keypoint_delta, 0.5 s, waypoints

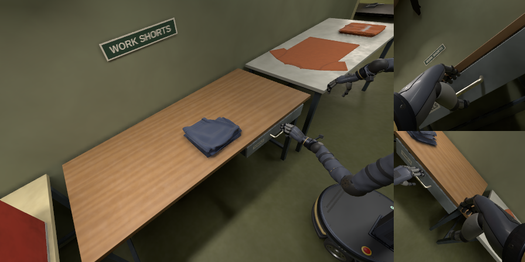R 758 751 972, -7 100 5, -83 -9 55, 60, tips 15 9 125, 21 85 126, 4 85 125, -12 85 122, -28 87 109. L 457 955 887, -51 56 66, 34 83 -44, 69, tips 15 -10 125, 21 -94 125, 4 -93 125, -12 -85 122, -27 -86 109. Base. Camera 1013, -11 69 71, 99 16 0

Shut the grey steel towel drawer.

R500500500t500500500i500500500m500500500r500500500l501500500 L532451456508503493508524492t500500500i500510501m500508500r500500500l500500500 B500500500
